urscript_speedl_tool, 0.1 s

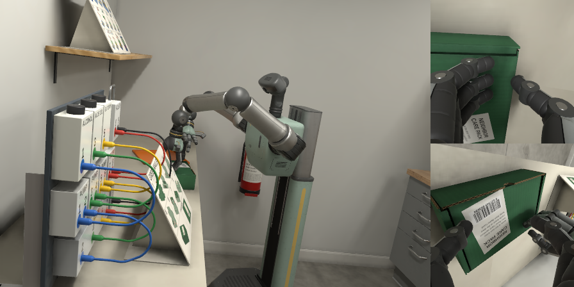R -87 473 1876, 5 75 -66, 25 -65 -72, 71, tips 0 -47 145, 23 103 129, 0 42 147, -23 101 131. L -155 508 1714, -14 99 -3, -96 -14 -25, 20, tips 0 20 145, 23 -18 146, 0 -18 147, -23 -18 147. Base. Camera 1451, 3 21 98, 99 -13 0

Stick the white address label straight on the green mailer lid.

speedl(in_tool([0.002, -0.018, 0.009, 0.00, 0.00, 0.00]), a=5) # right
rq_move(112) # right
set_thumb([0.000, 0.000, 0.000]) # right
set_index([0.000, 0.000, 0.000]) # right
set_middle([0.000, 0.000, 0.000]) # right
set_ring([0.000, 0.000, 0.000]) # right
speedl(in_tool([0.000, 0.000, 0.000, 0.00, 0.00, 0.00]), a=5) # left
rq_move(204) # left
set_thumb([0.000, 0.000, 0.000]) # left
set_index([0.000, 0.000, 0.000]) # left
set_middle([0.000, 0.000, 0.000]) # left
set_ring([0.000, 0.000, 0.000]) # left
set_base([0.000, 0.000, 0.00])
